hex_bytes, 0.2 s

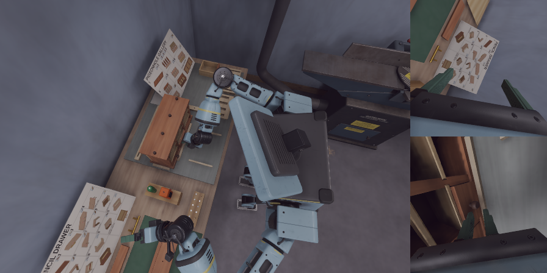R -152 1108 416, -55 82 17, 79 58 -23, 21. L -288 839 -69, -88 46 -15, -45 -89 -8, 110. Base. Camera 1182, -3 92 38, 100 3 0

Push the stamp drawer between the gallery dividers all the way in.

7FB7B2843800800800CDD800800800800800800006800800800
